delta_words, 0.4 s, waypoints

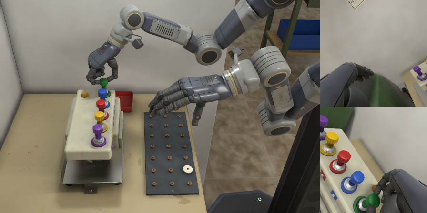R -163 671 973, 0 100 0, -88 0 -48, 11, tips 18 28 107, 18 65 108, 7 43 66, -10 40 59, -21 40 53. L 55 523 641, -47 88 -7, 87 47 13, 96, tips 15 12 123, 21 -106 124, 4 -106 125, -13 -107 122, -28 -104 102. Base. Camera 1661, 2 62 79, 100 -4 0

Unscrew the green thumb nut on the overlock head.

R left 1 down 1 ccw 26 open 1t500498500i500502500m500500500r500500501l501500500 L right 0 tipaway 0 B499500500
